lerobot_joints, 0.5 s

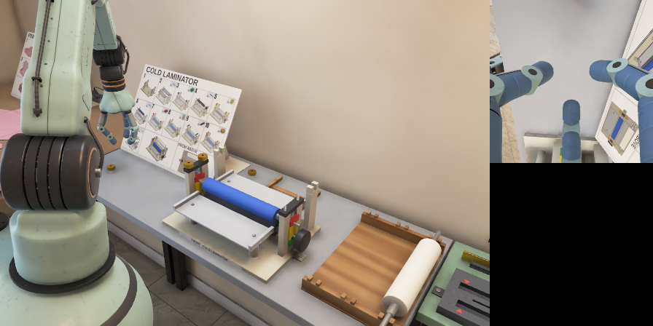R joints -47 32 98 -8 46 76, 341 375 131, 0 -1 -100, 92 -40 0, 39, tips 0 -27 147, 24 13 147, -24 14 146. Torso joints 279. Base. Camera -254 -571 644, 67 55 -49, 63 -77 0
{"j1.pos": -46.7, "j2.pos": 31.6, "j3.pos": 98.3, "j4.pos": -8.2, "j5.pos": 45.5, "j6.pos": 75.5, "grip.pos": 27, "thumb_x.pos": 0.0, "thumb_y.pos": -27.2, "thumb_z.pos": 147.0, "index_x.pos": 24.2, "index_y.pos": 13.3, "index_z.pos": 146.9, "middle_x.pos": -24.0, "middle_y.pos": 13.9, "middle_z.pos": 146.1, "t1.pos": 278.8, "forward.pos": 0.0, "left.pos": 0.0, "turn_left.pos": 0.0}

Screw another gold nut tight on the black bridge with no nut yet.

{"j1.pos": -52.2, "j2.pos": 44.6, "j3.pos": 87.1, "j4.pos": -8.9, "j5.pos": 44.2, "j6.pos": 58.6, "grip.pos": 28, "thumb_x.pos": 0.0, "thumb_y.pos": -27.2, "thumb_z.pos": 147.0, "index_x.pos": 24.1, "index_y.pos": 13.3, "index_z.pos": 147.0, "middle_x.pos": -24.2, "middle_y.pos": 14.0, "middle_z.pos": 146.1, "t1.pos": 278.8, "forward.pos": 0.0, "left.pos": 0.0, "turn_left.pos": 0.0}
